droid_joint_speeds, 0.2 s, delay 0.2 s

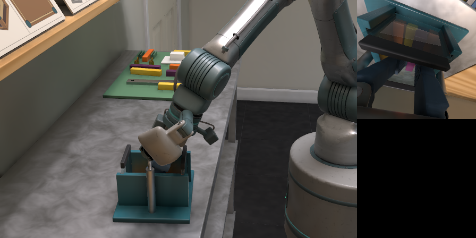R joints -69 24 97 -26 44 63, 324 548 52, 39 16 -91, -39 92 0, 19. Torso joints 16. Base. Camera -118 1296 574, 41 -81 -41, -90 -44 -2

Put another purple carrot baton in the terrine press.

[0.00, 0.00, 0.00, 0.00, 0.00, 0.00, 0.63, 0.000, 0.000, 0.000, 0.00]
